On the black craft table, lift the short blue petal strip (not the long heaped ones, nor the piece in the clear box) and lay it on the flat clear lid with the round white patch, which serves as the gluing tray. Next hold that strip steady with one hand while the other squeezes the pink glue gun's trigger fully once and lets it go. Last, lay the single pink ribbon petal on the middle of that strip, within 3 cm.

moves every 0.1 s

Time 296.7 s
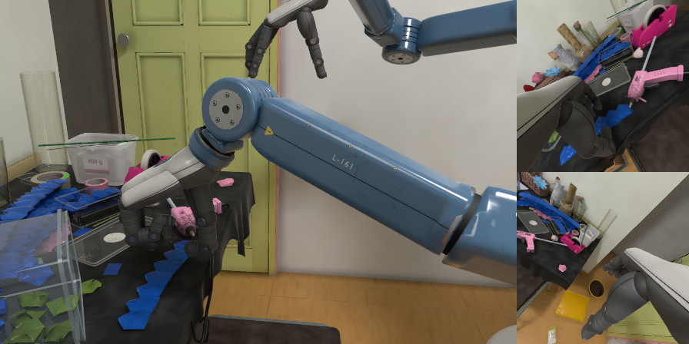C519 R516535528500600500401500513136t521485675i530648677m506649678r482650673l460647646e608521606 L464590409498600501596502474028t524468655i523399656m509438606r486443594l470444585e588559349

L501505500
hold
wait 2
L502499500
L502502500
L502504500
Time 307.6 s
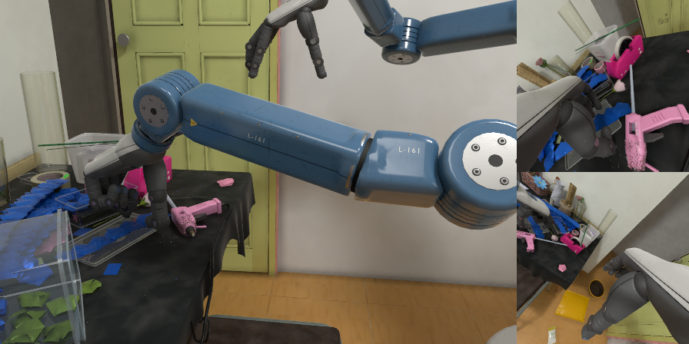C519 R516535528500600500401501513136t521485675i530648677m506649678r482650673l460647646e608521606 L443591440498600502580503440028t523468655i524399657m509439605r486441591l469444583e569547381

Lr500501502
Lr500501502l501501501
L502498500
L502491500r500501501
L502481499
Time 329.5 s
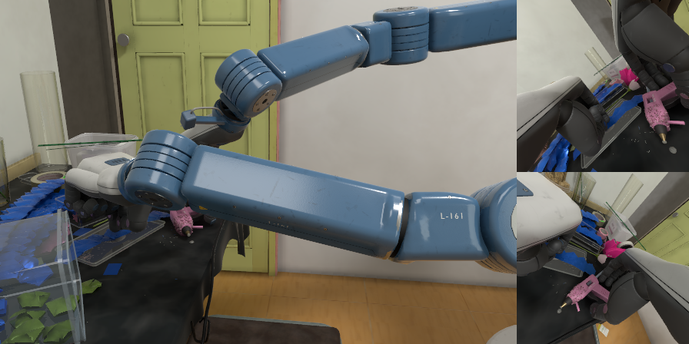C519 R470589450500600499432500573058t521527677i529605678m506606678r482607672l461609655e576512504 L436587430468589533559546434000t529437614i525433676m509438606r486443594l469445585e578559372

L502500500i500501500
Li501506498
L501499501i502509496
Li501506497
Li501506497
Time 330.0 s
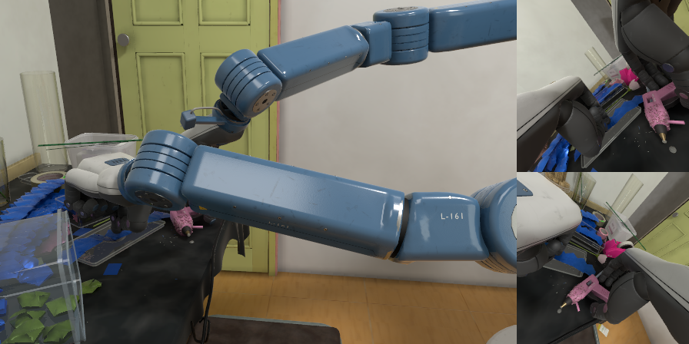C519 R470589450500600499432500573057t521527677i529605678m506606678r482607672l461609655e576512504 L436587430468589533559546434000t529439614i525438675m509438606r486443594l469445585e578559372

hold
Li501504498
hold
R502496501 L502498500i500502499
R502488501 L502493500i500501499
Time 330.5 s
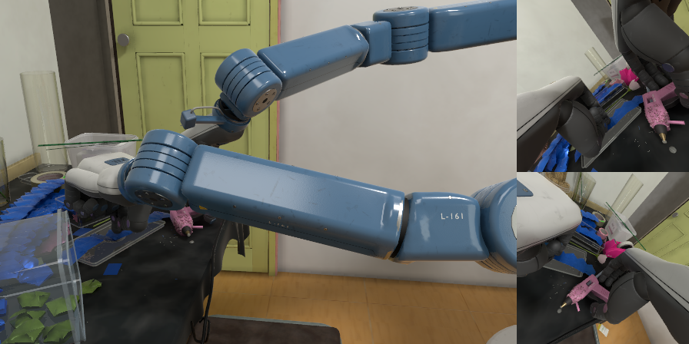C519 R470588450500600499432500573057t521527677i529605678m506606678r482607672l461609655e576511504 L436587430468589533559546434000t529439615i525438675m509438606r486443594l469445585e578559372

R503478502 L502487500
R505468506 L502480500i500499500
R509464512500499500500 L504477498i500498501
R516466523500498500500e495482539 L507475495
R523471534500497499500 L509474495499500499500i499498501
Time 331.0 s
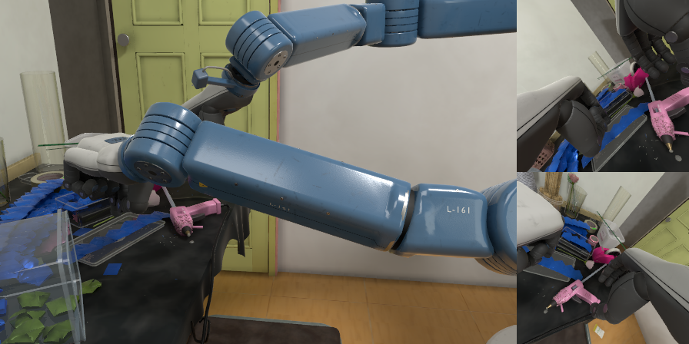C519 R475573456498600500430499572057t521527677i529605678m506606678r482607672l461609655e574504516 L437577428468589533559546434000t529438614i525436676m509438606r486443594l469445585e578557369

R528478542500496499500 L511474501496501496500i499496501
R530483544499495498500 L513477509493502493500
R530487545499496498500 L512482512491501492500i500498501
R530486545500496498500e509494555 L510487513491501492500
R531486543500496498500e511491552 L509490514491502492500i499497501
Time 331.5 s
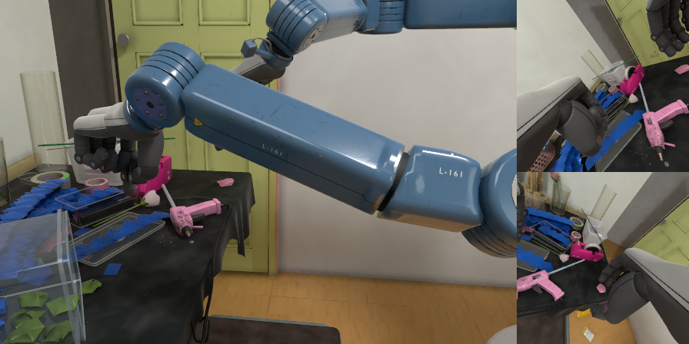C519 R489565478497600500425498566057t521527677i529605678m506606678r482607672l461609655e576499551 L443569432480596522562530428000t529437614i525434676m509438606r486443594l469445585e574550368

R531485544500496498500 L508492514491502492500
R531486545500496498500 L508492514492501493500
R530486545500496498500 L507493513493501494500
R530486544500496498500 L507493512494501495500
R530486544500496498500e524493546 L506494510494501495500
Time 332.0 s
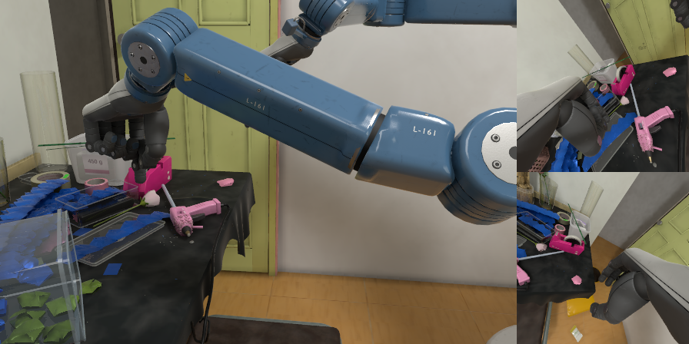C519 R504558500498600499421499561057t521527677i529605678m506606678r482607672l461609655e586496579 L447566438492599510563513424000t529437614i524432677m509438606r486443594l469445585e568542374

R530486544500496498500e526489544 L506495509494501496500
R530485543500496498500 L506494509495501496500
R529488541501496498500 L505497507496501497500
R526487538501496499500 L503494506497500498500
R523489534500497499500 L504497504497500498500
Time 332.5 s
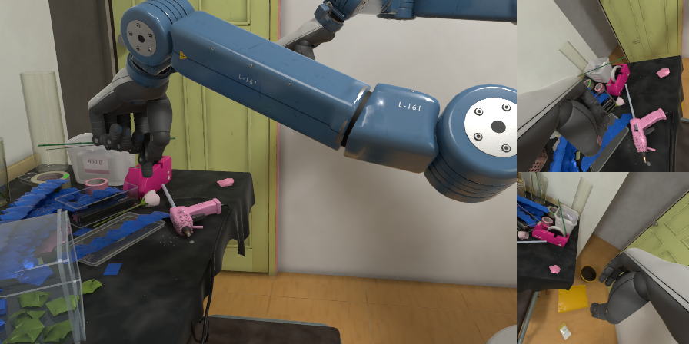C519 R518551521498600499416499555057t521527677i529605678m506606678r482607672l461609655e601492602 L449565441498600502563503422000t529437614i524432677m509438606r486443594l469445585e565536378

R520491529500497498500e524496526 L503497504498500498500
R517492524
R515493520500498499500
R512494516
R508495511
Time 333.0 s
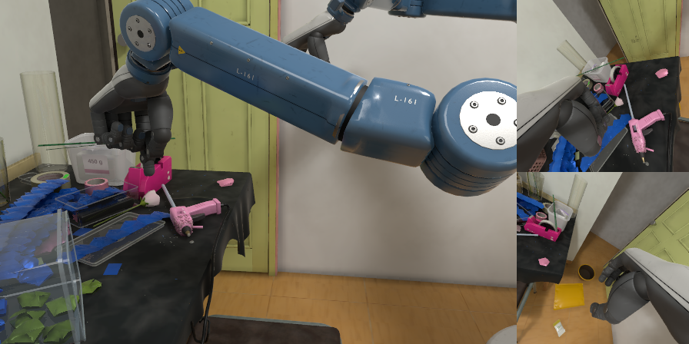C519 R526548532499600499415500552057t521527677i529605678m506606678r482607672l461609655e613491613 L450564442500600501563501422000t529437614i524432677m509438606r486443594l469445585e564535380

R505497505501499499500
hold
hold
hold
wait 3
R500498499
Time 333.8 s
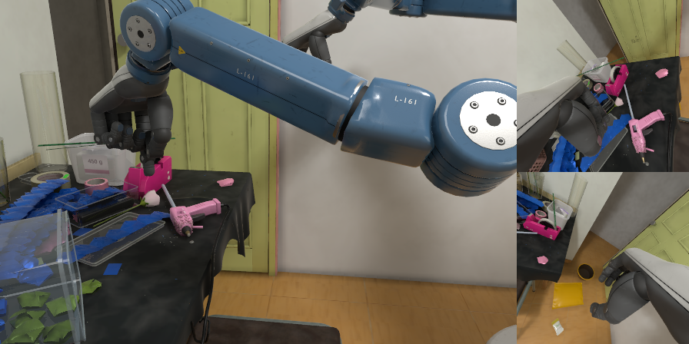C519 R526548533500600500414500551057t521527677i529605678m506606678r482607672l461609655e614490614 L450564442499600501563501422000t529437614i524432677m509438606r486443594l469445585e564535380

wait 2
R501499499
hold
Lt500499506i499493502
Lt499505532i497471506
Lt495533557i496444504
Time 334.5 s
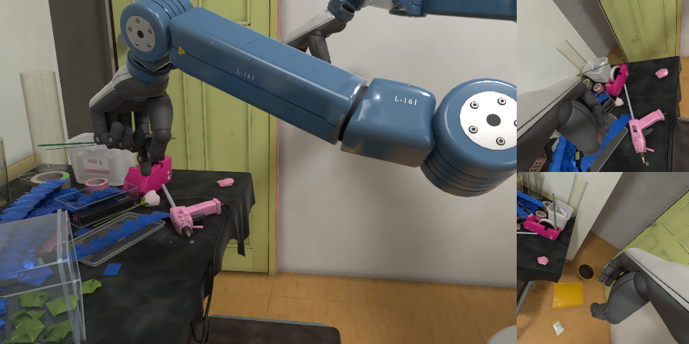C519 R526547533500600500414500551057t521527677i529605678m506606678r482607672l461609655e614490614 L450565442500600501563501422000t529439637i522412682m509438606r486443594l469445585e564535380

Lt493567552i498436498l501500500
Lt494569526
Lt497542504i501474495
Lt499516497
Lt500506498
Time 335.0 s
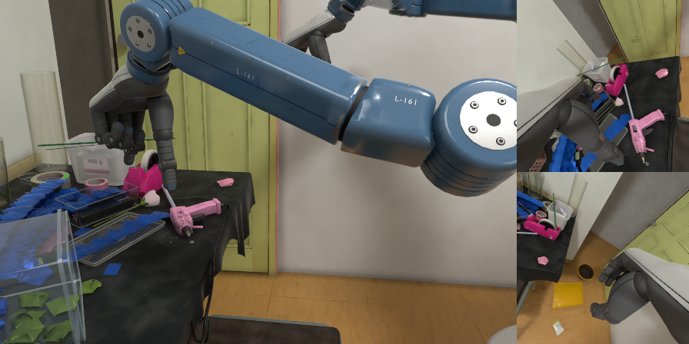C519 R526548533500600500414500551057t521527677i529605678m506606678r482607672l461609655e614490614 L450564442500600501563501422097t522513676i522352676m509438606r486443594l469445585e564535380

Lt500498500i500501500
L505500504500501500500t500493501i500504501
L509501510t500489501i500506501
L512503515500502500500t500489500i500505500
L514503518500502500500t500490500i500505499
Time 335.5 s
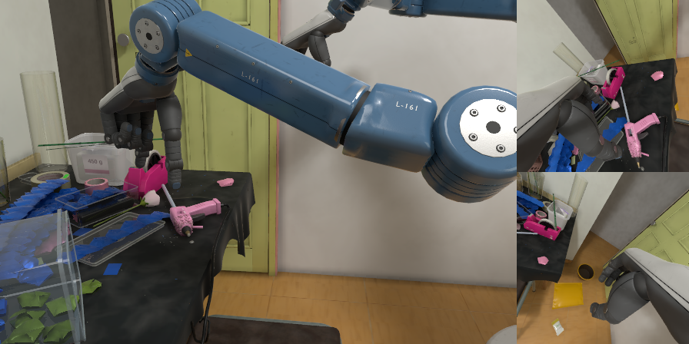C519 R526548533500600500414500551057t521527677i529605678m506606678r482607672l461609655e614490614 L453566446499600501561501421078t522501676i522366680m509438606r486443594l469445585e565537380

L515504520500502500500t500490500i500504498
L517505522500503500500t500490500
L517505522500503500500t500489500i500505499
L518504522501503500500t500489500i500507500
L518505522501503500500t500490499i500509500e502506506
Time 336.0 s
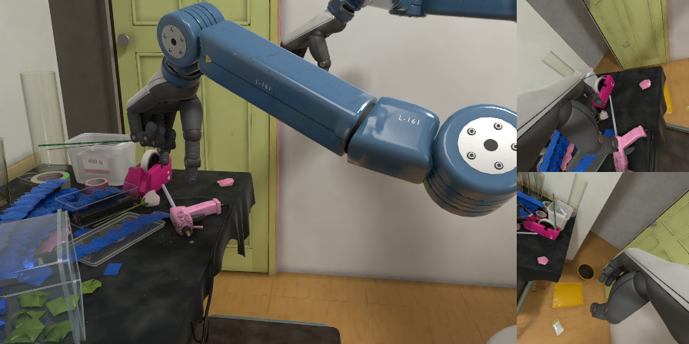C519 R526548533500600500414500551057t521527677i529605678m506606678r482607672l461609655e614490614 L461569458499600501557501418057t522484676i522374678m509438606r486443594l469445585e567543382

L518506523t500490494i500510500
L517505523501502500500t500490487i500511500
L517505523501503500500t500493486i499511494
L517505522500503500500t500497492i500511488
L517504522500503500500t501496491i501509483
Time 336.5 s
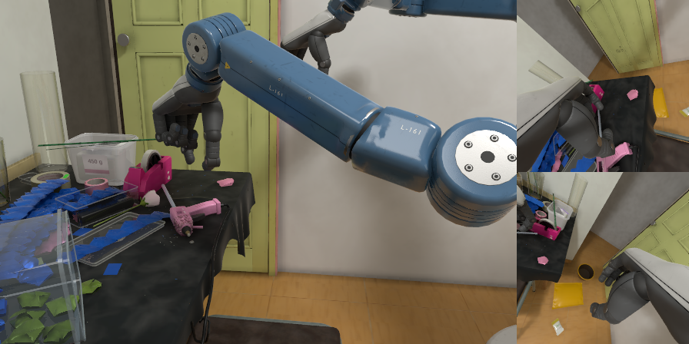C519 R526548533500600500414500551057t521527677i529605678m506606678r482607672l461609655e614490614 L469572470498600501554502416034t522472661i522394668m509438606r486443594l469445585e569547384

L516504520t501496493i500503491
L514504518501502500500i501503491
L513504516501502499500t500499500i500501500m500500499r500500499l501499499
R501499499 L512503515501502499500t499502502i500500499m500500499l501499500
L511502514500502500500t500500501i500500499
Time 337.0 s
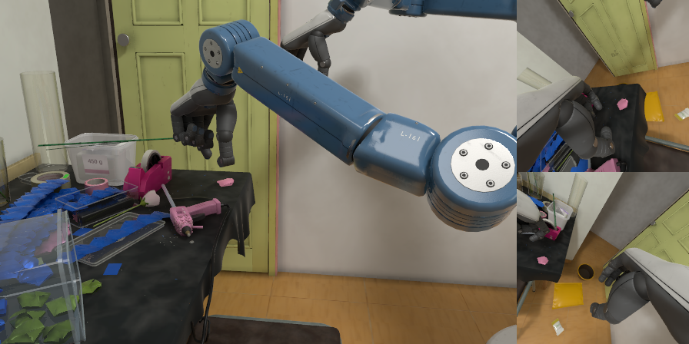C519 R526548533500600500414500551057t521527677i529605678m506606678r482607672l461609655e614490614 L476575480499600502551502414030t522469657i523397660m509438605r486443594l470444585e570551387

L510502512t500497501i501505497m500500499r500500498l500500499
L509502510500501500500t501500500i500500499r500501500l501500500
L508501508501501500500t500500499i500501500m500500501
L506501507501501500500t500497498i500503499m500500499r500500499l501500499
L505501505t500493498i501507498m500500495r500500496l500500496
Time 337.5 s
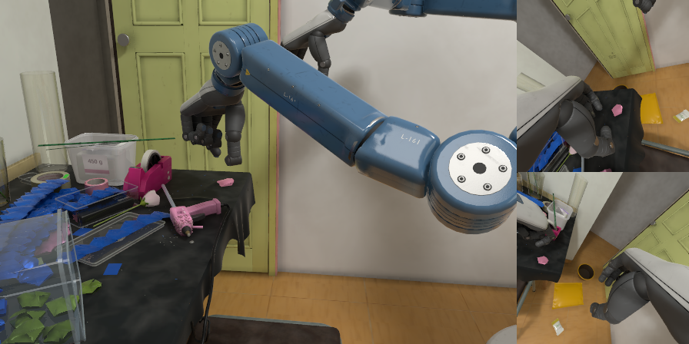C519 R526548533500600500414500551057t521527677i529605678m506606678r482607672l461609655e614490614 L479576485499600502549502413025t523466655i523402657m509438604r486443593l470444584e571552389

L504500503t501493498i501507498r500500496l501500496
Lt501503499i500496499m500500503r500500502l500500502
Lt500506500i499494500r500500503l500500503
hold
Lr500499501l500500501
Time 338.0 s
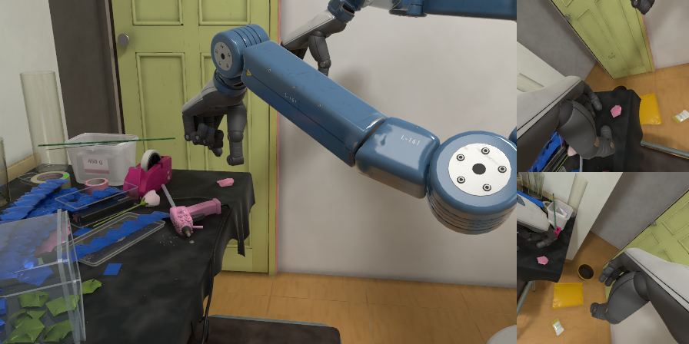C519 R526548533500600500414500551057t521527677i529605678m506606678r482607672l461609655e614490614 L480576485499600502549502413028t523468655i523400656m509438605r486443593l469444584e571553390

hold
Lr500500501
L501499499
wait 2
L500504505
L499510511
L499516517500501500500
L498517518
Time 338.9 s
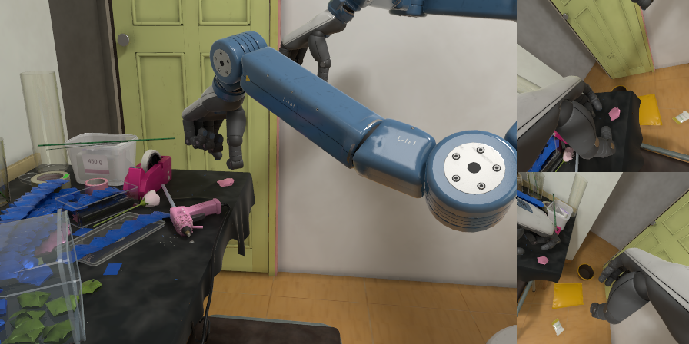C519 R526548533500600500414500551057t521527677i529605678m506606678r482607672l461609655e614490614 L479580490499600502549502413028t523468655i523400656m509438605r486443594l469444585e571553393

L499517518
L499516514
L500516509
L500514506
L501511502
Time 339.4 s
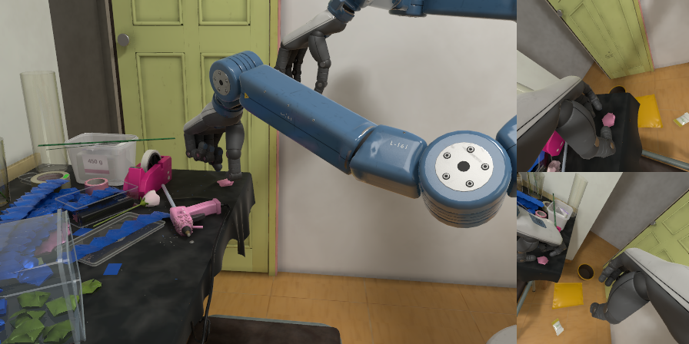C519 R526548533500600500414500551057t521527677i529605678m506606678r482607672l461609655e614490614 L478590497500600502548502412028t523468655i523400656m509438606r486443594l469444585e572555400

L501507500
L501504499
hold
hold
L501498499
hold
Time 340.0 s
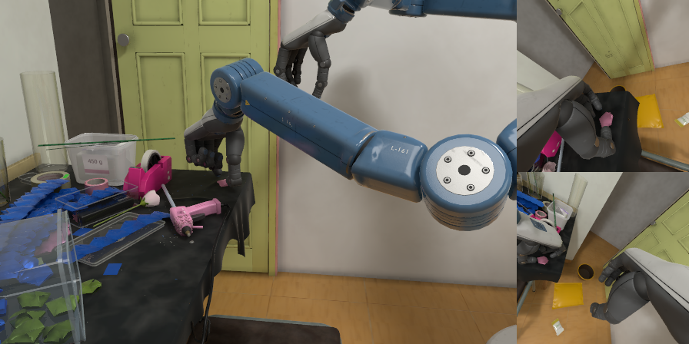C519 R526548533500600500414500551057t521527677i529605678m506606678r482607672l461609655e614490614 L478592497499600502548502413028t523468655i523399656m509438606r486443594l469444585e573556400

L501501499
L501503499500499501500
L502505499
L501505499
L501505499
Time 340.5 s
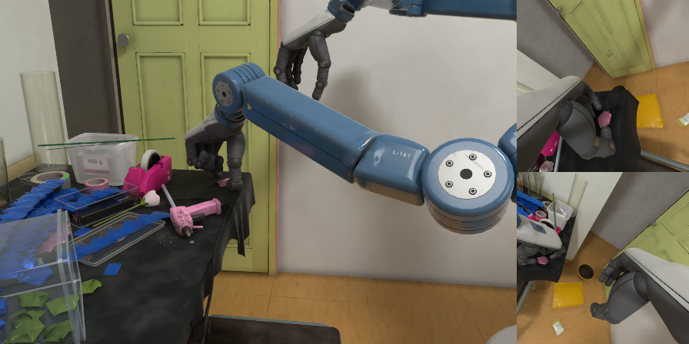C519 R526548533500600500414500551057t521527677i529605678m506606678r482607672l461609655e614490614 L478594497498600502549503413028t523468654i523400656m509438606r486443594l469444585e573558399

L501498499
hold
hold
L501499499
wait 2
Lt501496500i500501500
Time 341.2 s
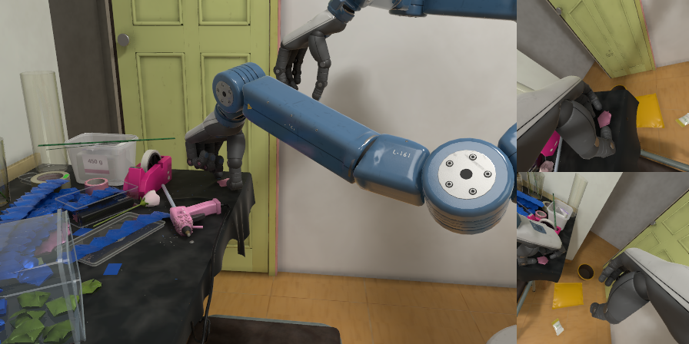C519 R526548533500600500414500551057t521527677i529605678m506606678r482607672l461609655e614490614 L478594497498600502549503413028t523468654i523399656m509438606r486443594l469444585e573558399

L500500499t501493500i501505500
hold
L501501499t500496500i500504500
Lt500498500i500504500
hold
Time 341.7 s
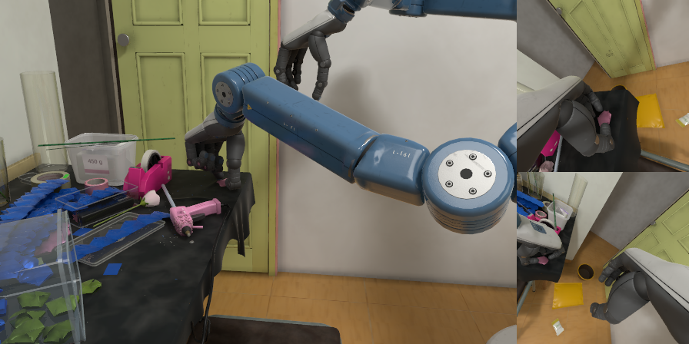C519 R526548533500600500414500551057t521527677i529605678m506606678r482607672l461609655e614490614 L478594497498600502549503413017t524461654i524406656m509438605r486443594l469444585e573558399

Lt500498501i500504501
L501501499i500504501
Lt500497500i500504500
L501502498t501497500i501505500
Lt500500499i500501499
Lt501497498i501504498m500500497r500499497l501500498
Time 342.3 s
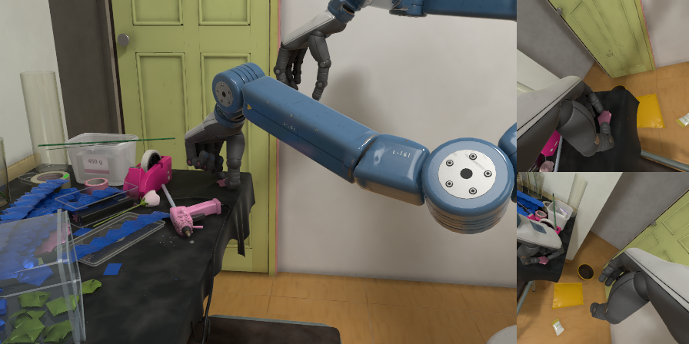C519 R526548533500600500414500551057t521527677i529605678m506606678r482607672l461609655e614490614 L478594497498600502549503413013t524459655i525410656m509438605r486443594l469444585e573558399

L501501499t501494497i501507497m500501495r500500496l501499496
Lt501493498i501507498r500500496
Lt501492498i501508498m500500495r500500496l501499496
L501501499t501492498m500500495r500500496l501499497
Lt501492498i501507498m500500496r500499496l501499497
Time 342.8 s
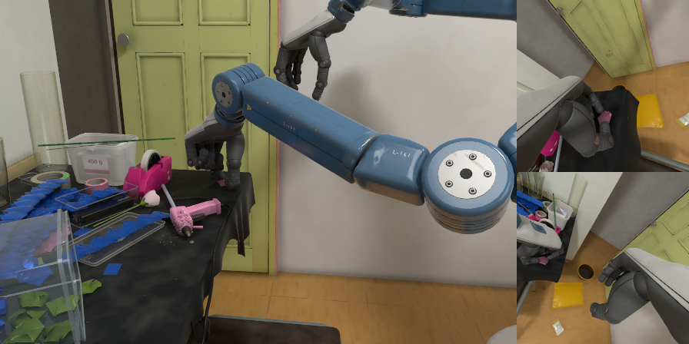C519 R526548533500600500414500551057t521527677i529605678m506606678r482607672l461609655e614490614 L478594497498600502549503413011t524457654i525412655m509438598r486443588l470443579e573558400

Lt501492498i501507498m500500496r500499496l500499497
Lt501492498i501507498m500500496r500499496l500499497
Lt501492498i501507498m500500496r499499496l500499497
Lt501492498i501507498m500499496r499499496l500499497
hold
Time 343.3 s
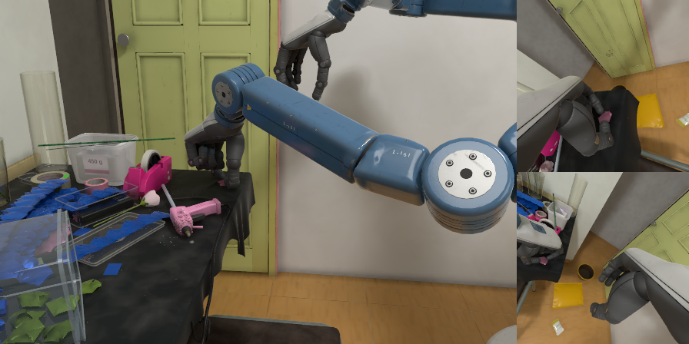C519 R526548533500600500414500551057t521527677i529605678m506606678r482607672l461609655e614490614 L478594497498600502549503413008t525455654i525414655m509438591r486441581l469441574e573558400

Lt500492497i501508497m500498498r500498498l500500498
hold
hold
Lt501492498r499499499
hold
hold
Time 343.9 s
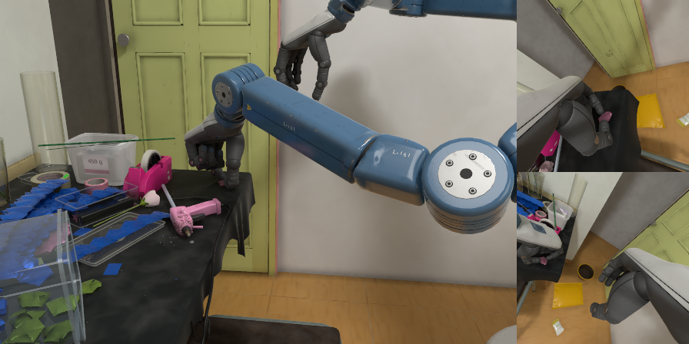C519 R526548533500600500414500551057t521527677i529605678m506606678r482607672l461609655e614490614 L478594497498600502549503413006t524453654i525416655m509436589r485440579l469441572e573558400

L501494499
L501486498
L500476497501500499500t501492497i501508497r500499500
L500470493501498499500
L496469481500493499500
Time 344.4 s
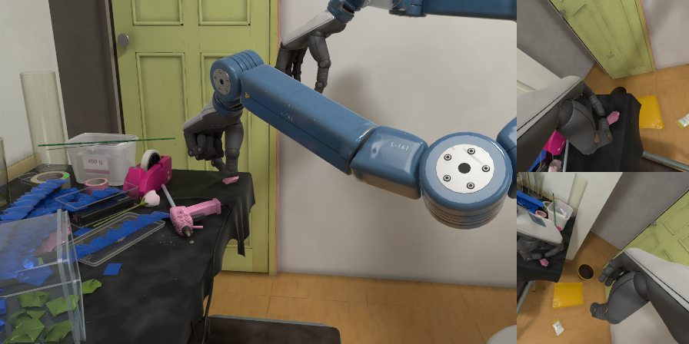C519 R526548533500600500414500551057t521527677i529605678m506606678r482607672l461609655e614490614 L478586496499600503550503414000t525447652i527422653m509436589r486439579l469441572e572555399

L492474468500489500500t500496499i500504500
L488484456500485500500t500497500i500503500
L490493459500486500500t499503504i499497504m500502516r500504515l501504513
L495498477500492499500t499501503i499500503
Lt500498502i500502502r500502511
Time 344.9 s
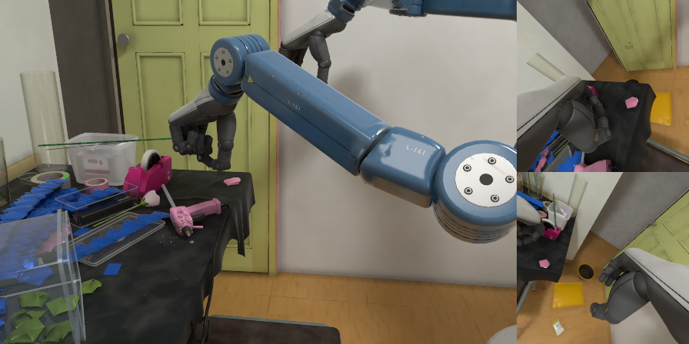C519 R526548533500600500414500551057t521527677i529605678m506606678r482607672l461609655e614490614 L474579479499600503567503426000t524446654i526422656m509439602r486443591l469445583e572555388

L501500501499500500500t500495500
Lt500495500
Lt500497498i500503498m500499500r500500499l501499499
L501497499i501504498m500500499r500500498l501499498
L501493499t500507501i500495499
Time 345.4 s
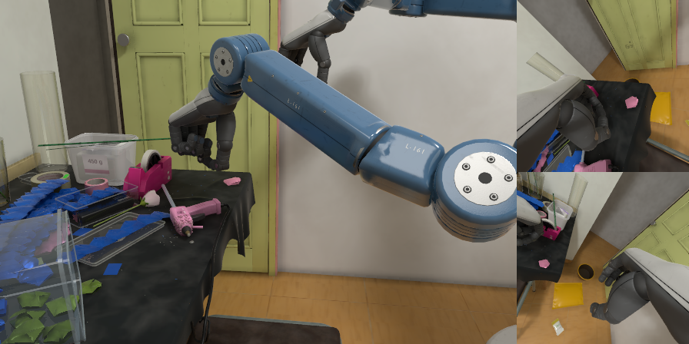C519 R526548533500600500414500551057t521527677i529605678m506606678r482607672l461609655e614490614 L474579479499600502567503426000t524442654i526425656m509438604r486443593l470444584e572555388

L501490499t500517500i498482500m499500501r500500501l500500501
L501489499t499523500i497478500
L501491499t499518500i497482500
Lt499510501
Lt500503500
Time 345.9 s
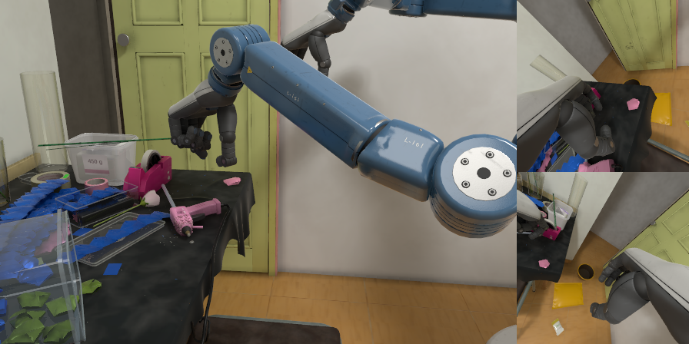C519 R526548533500600500414500551057t521527677i529605678m506606678r482607672l461609655e614490614 L474575479499600502567503426026t523467655i523400656m508438605r486443594l470444585e571553388

Lt500501500i500499500
hold
L502498501500501500500
L507499505500505500500
L512500510500509500500
L514501512500512500500
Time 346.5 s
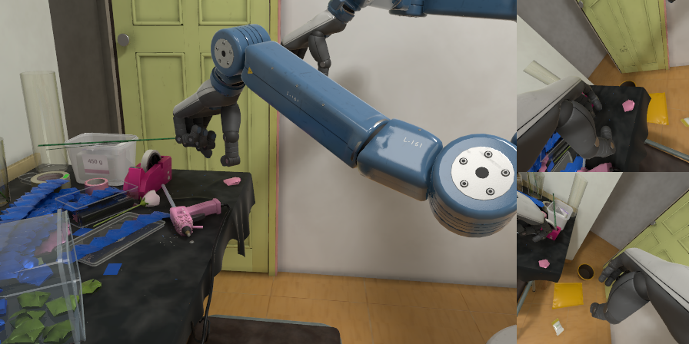C519 R526548533500600500414500551057t521527677i529605678m506606678r482607672l461609655e614490614 L477576482499600502560502420028t523468655i523400656m508438605r486443594l470444585e571553389

L514500512500512500500
L512500510501510500500
L511500509501508500500
L508500506500507500500
L506499504500505500500
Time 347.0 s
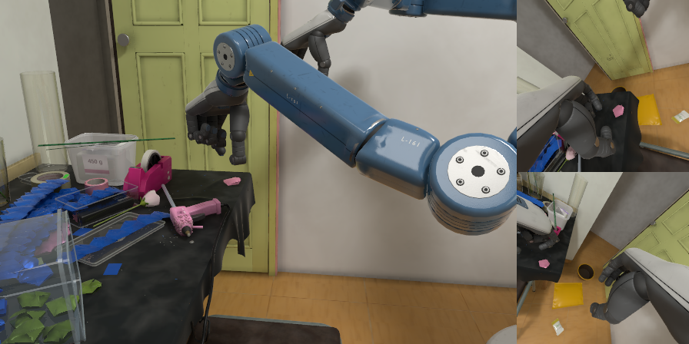C519 R526548533500600500414500551057t521527677i529605678m506606678r482607672l461609655e614490614 L482576487498600502546503411028t523468655i523400656m508438605r486443594l470444585e571554391

hold
L502499500
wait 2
L501504505
L501510511
L502516517
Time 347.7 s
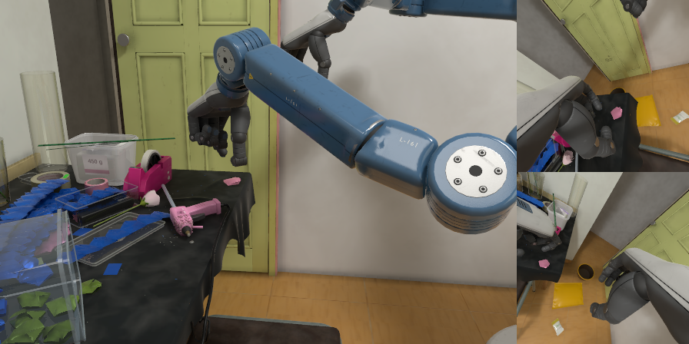C519 R526548533500600500414500551057t521527677i529605678m506606678r482607672l461609655e614490614 L482579490499600503545503411028t523468655i523400656m508438605r486443594l470444585e571554393

L501517518500500500500
L501518517
L501517513
L502516509
L502513506
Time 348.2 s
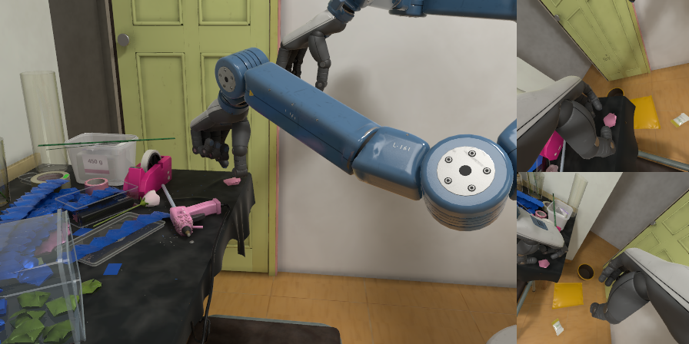C519 R526548533500600500414500551057t521527677i529605678m506606678r482607672l461609655e614490614 L482588498499600502545502411028t523468655i523400656m508438605r486443594l470444585e573557399

L501511502
L501509500
hold
hold
hold
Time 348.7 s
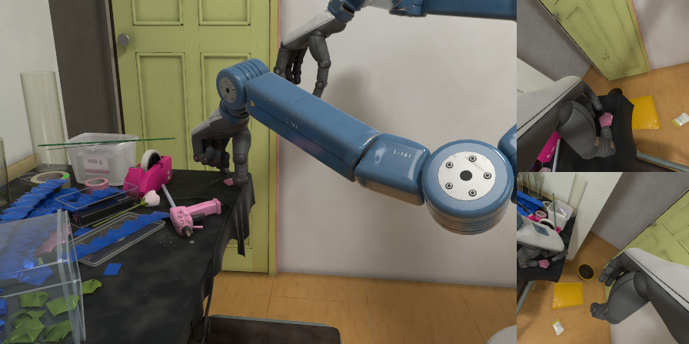C519 R526548533500600500414500551057t521527677i529605678m506606678r482607672l461609655e614490614 L482592499499600502545503411028t523468655i523400656m508438605r486443594l470444585e574558400

hold
L501499499
L501501499500501500500
L500504498
L500505499
L501505499
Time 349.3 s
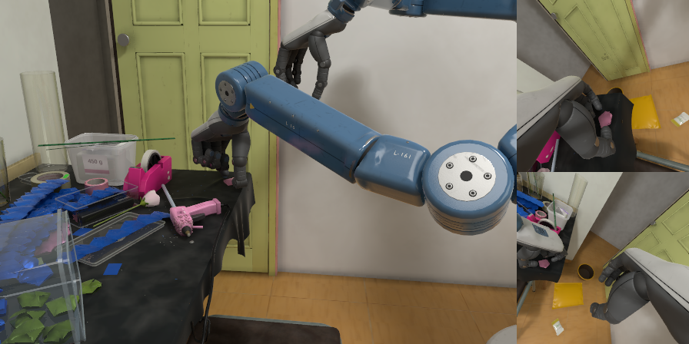C519 R526548533500600500414500551057t521527677i529605678m506606678r482607672l461609655e614490614 L482594499499600502545502411028t523468655i523400656m508438605r486443594l470444585e574559400

L501504499
L501498499
L501498499
hold
hold
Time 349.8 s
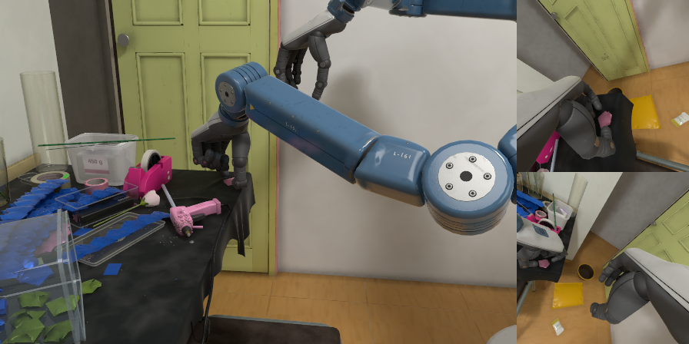C519 R526548533500600500414500551057t521527677i529605678m506606678r482607672l461609655e614490614 L482594499499600502545502411028t523468655i523399656m508438605r486443594l470444585e574559400

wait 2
L501499499t501495500i500503500
Lt501493500i500504500
Li501504500
Li500504500
L501500499t500498500i500504500
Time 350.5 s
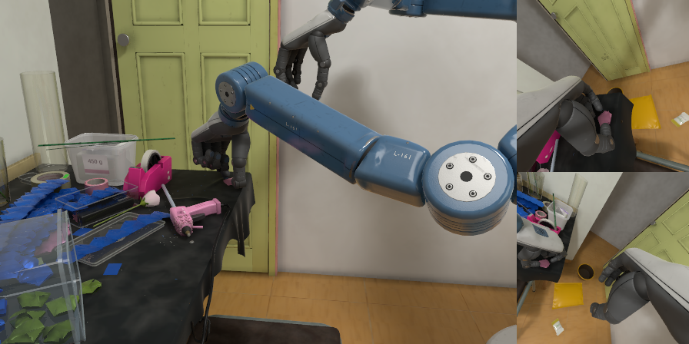C519 R526548533500600500414500551057t521527677i529605678m506606678r482607672l461609655e614490614 L482594499499600502545503411019t524461655i524404656m508438605r486443594l470444585e574559400

L501501499i500504500
Lt500498500i500504500
L501502499t500498500i500504500
Lt500497500i500504500
Li500504501
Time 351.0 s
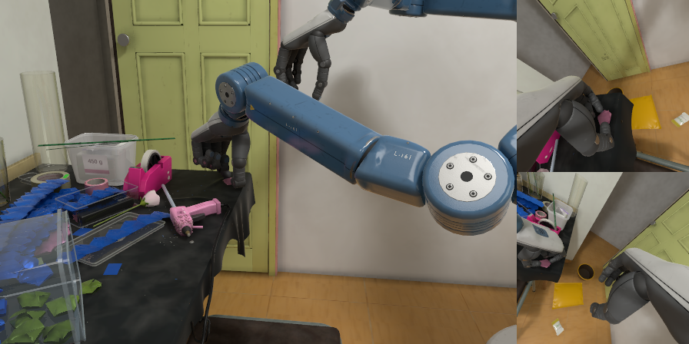C519 R526548533500600500414500551057t521527677i529605678m506606678r482607672l461609655e614490614 L482594499499600503545503411014t524458654i524408656m508439605r486443594l470444585e574559400

L501501499t500501500i500501500
Lt500498499i500503499m500500498r500500497l501500498
Lt501494497i501506497m501500495r500500496l501500496
Lt501493497i501507497r500500496
Lt501492498i501508498m500500495r500500496l501499496
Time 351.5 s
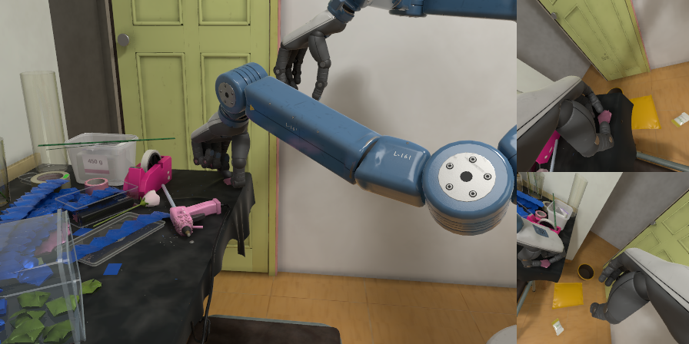C519 R526548533500600500414500551057t521527677i529605678m506606678r482607672l461609655e614490614 L482594499499600503545503411012t524457653i525410655m509439600r486443590l470444581e574559400

Lm500500496r500500496l501499496
L501501498t501492498m500500496r500499496
Lt501492498i501507498m500500496r500499496l500499497
Lt501492498i501507498m500500496r500499496l500499497
Li501507498m500500496r500499496l500499497
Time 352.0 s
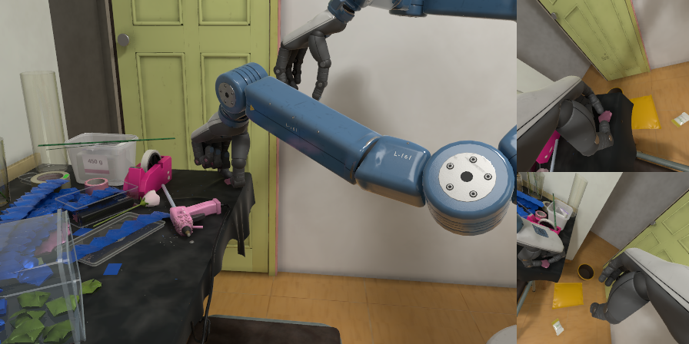C519 R526548533500600500414500551057t521527677i529605678m506606678r482607672l461609655e614490614 L482594499499600503545503411008t524455654i525413655m509438594r486442584l470442576e574559400

Lt501492497i501507497m500499496r500499497l500499497
hold
Li501507498m500498498r499498498l500499498
L502501499
hold
